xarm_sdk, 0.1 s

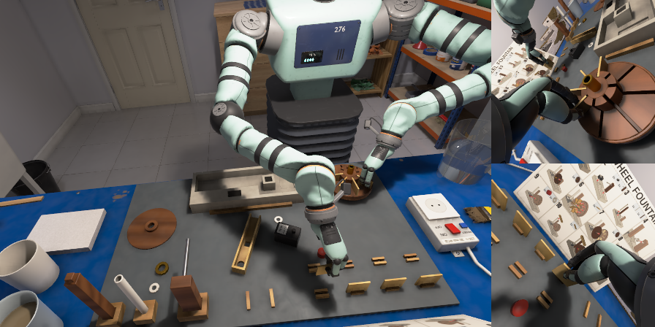R 653 -120 89, 1 0 -100, 99 13 1, 0, tips 13 34 105, 18 47 105, 4 46 105. L 401 68 71, 4 -4 -100, -72 70 -6, 4, tips 13 -31 104, 19 -47 105, 3 -47 105. Base. Camera 934 -286 650, -75 1 -66, 7 99 -7
right.set_servo_cartesian([653.1, -120.0, 89.4, 179.3, 0.0, 97.6])
right.set_gripper_position(0)
right.move_thumb(12.8, 34.4, 104.5)
right.move_index(17.8, 46.7, 105.3)
right.move_middle(3.8, 46.0, 105.4)
left.set_servo_cartesian([401.2, 67.8, 70.8, -176.8, 0.1, -134.2])
left.set_gripper_position(42)
left.move_thumb(13.1, -30.6, 104.4)
left.move_index(18.5, -46.9, 105.2)
left.move_middle(3.0, -47.4, 104.8)
base.move(0.0, 0.0, 0.0)

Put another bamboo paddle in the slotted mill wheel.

right.set_servo_cartesian([607.6, -101.1, 120.2, 179.2, -0.7, 110.2])
right.move_thumb(13.5, 46.0, 100.1)
right.move_index(17.3, 39.9, 102.9)
right.move_middle(3.6, 41.0, 103.2)
left.set_servo_cartesian([403.8, 76.7, 91.4, -176.8, 0.2, -133.8])
left.set_gripper_position(148)
left.move_thumb(13.1, -25.6, 104.5)
left.move_index(18.5, -52.9, 105.2)
left.move_middle(3.0, -53.1, 104.8)
base.move(0.0, 0.1, 0.0)
